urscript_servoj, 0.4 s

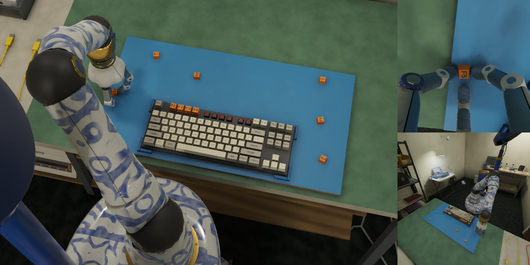R joints -60 35 -36 109 28 45 119, 433 229 886, 0 0 -100, -35 -93 0, 24, tips 0 -20 147, 18 10 147, -17 10 146. Torso joints 524. Base. Camera -254 -189 2132, 44 13 -89, 22 -97 -3
servoj([-1.0427, 0.6083, -0.6272, 1.9090, 0.4955, 0.7847, 2.0739])
rq_move(212)
set_thumb([0.000, -0.020, 0.147])
set_index([0.018, 0.010, 0.147])
set_middle([-0.017, 0.010, 0.146])
set_torso([0.524])
set_base([0.000, 0.000, 0.0000])

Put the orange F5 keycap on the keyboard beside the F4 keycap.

servoj([-1.0386, 0.6144, -0.6219, 1.9103, 0.5013, 0.7767, 2.0695])
rq_move(227)
set_thumb([0.000, -0.015, 0.147])
set_index([0.013, 0.008, 0.147])
set_middle([-0.013, 0.008, 0.146])
set_base([0.000, 0.000, -0.0001])
